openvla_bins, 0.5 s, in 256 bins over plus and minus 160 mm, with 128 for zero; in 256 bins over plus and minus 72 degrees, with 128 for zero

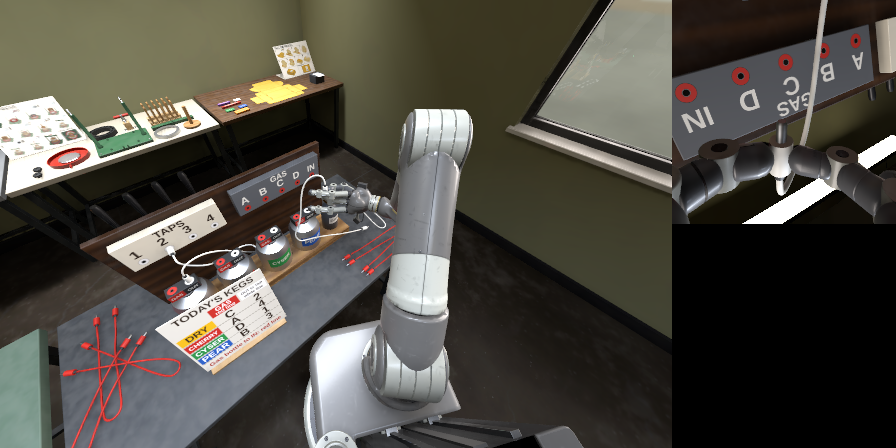R -41 -123 833, -93 -28 25, -37 49 -79, 10, tips 0 -19 158, 30 94 176, 0 13 160, -30 94 176. Base. Camera 1668, 0 -64 -77

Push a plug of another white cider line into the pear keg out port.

72 142 161 140 133 147 0 128 128 128 128 128 128 128 128 128 128 128 128 128 128 128
